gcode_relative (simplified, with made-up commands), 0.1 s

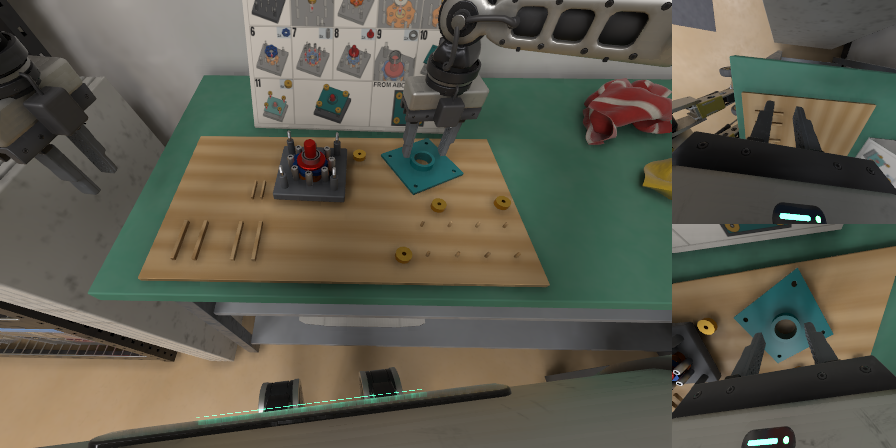R 485 -209 51, 0 0 -100, -4 -100 0, 56. L 398 276 127, 0 0 -100, 97 -25 0, 28. Base. Head -6 56. Camera 111 -8 390, 56 -6 -83, -11 -99 0

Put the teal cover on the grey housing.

T2 G91 G1 X0.0 Y0.0 Z0.0 A0.0 B0.0 C0.0 S27.0
